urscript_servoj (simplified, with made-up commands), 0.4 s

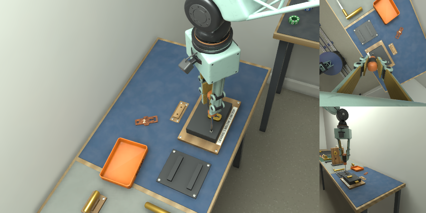R joints 11 41 83 1 55 118, 890 -159 215, 1 1 -100, 78 -63 0, 32. Torso joints 146. Camera 683 345 990, 35 -46 -82, -88 -45 -13
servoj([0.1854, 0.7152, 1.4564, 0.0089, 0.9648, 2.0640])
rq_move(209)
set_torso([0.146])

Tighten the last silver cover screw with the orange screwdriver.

servoj([0.1846, 0.7144, 1.4623, 0.0060, 0.9572, 2.7539])
rq_move(255)
